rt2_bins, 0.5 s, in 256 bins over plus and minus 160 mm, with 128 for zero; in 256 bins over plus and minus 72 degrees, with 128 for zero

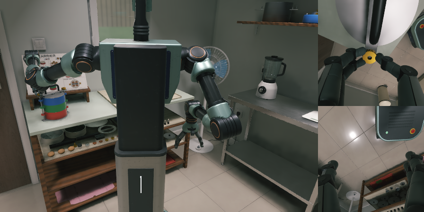R 162 -267 794, 0 0 -100, 0 100 0, 126, tips 0 -75 146, 12 74 147, -12 74 147. L 468 652 994, 0 0 -100, -58 -82 0, 16, tips 0 16 145, 12 -17 146, -12 -17 146. Base. Camera -888 -12 1465, 92 -7 -38, -6 -100 3

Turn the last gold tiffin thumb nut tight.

0 128 128 128 128 128 128 0 128 128 128 128 128 128 128 128 128 128 128 128 128 128 110 255 128 121 122 128 134 124 128 134 124 128 128 128
